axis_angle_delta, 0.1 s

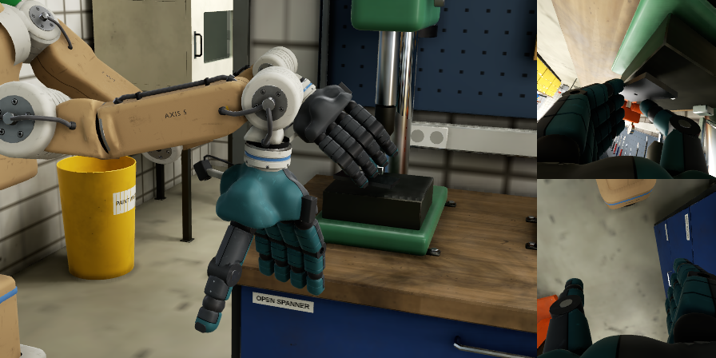R 693 -150 102, -9 2 -100, 28 96 -1, 156, tips 0 -96 181, 43 93 184, 14 93 184, -14 93 184, -43 93 184. L 742 372 166, 74 9 -67, -36 89 -29, 28, tips 0 39 180, 43 -15 183, 14 -15 183, -14 -15 183, -43 -15 183. Camera 1000 -979 501, -32 91 -26, 94 33 2

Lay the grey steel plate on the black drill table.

right position: 0.0 0.1 0.0; index: 0.0 0.0 0.0; middle: 0.0 0.0 0.0; ring: 0.0 0.0 0.0; little: 0.0 0.0 0.0
left position: 0.0 2.8 -0.5; rotation: 0.32 0.95 -0.02 0.6; gripper: 1.3; thumb: 0.0 -2.2 -0.6; index: 0.0 0.7 -0.3; middle: 0.0 0.8 -0.3; ring: 0.0 0.8 -0.3; little: 0.0 0.8 -0.3
